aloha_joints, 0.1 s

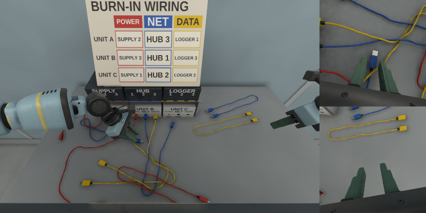R joints 95 87 -69 127 86 -78 21, 410 -383 196, 29 10 -95, 34 -94 0, 30. L joints 98 42 -99 102 99 -53 -48, 451 107 40, -9 -48 -87, -98 18 0, 24. Torso joints 453. Base. Head 0 48. Camera 165 0 546, 67 0 -74, 0 -100 0
[1.712, 0.741, -1.725, 1.782, 1.729, -0.931, -0.845, 0.22, 1.660, 1.510, -1.204, 2.223, 1.497, -1.357, 0.369, 0.27, 0.453, 0.000, 0.000, 0.000, 0.001, 0.837]

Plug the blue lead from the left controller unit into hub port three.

[1.683, 0.704, -1.733, 1.762, 1.699, -0.907, -0.832, 0.22, 1.660, 1.510, -1.203, 2.224, 1.497, -1.357, 0.370, 0.27, 0.453, 0.000, 0.000, 0.000, 0.000, 0.837]
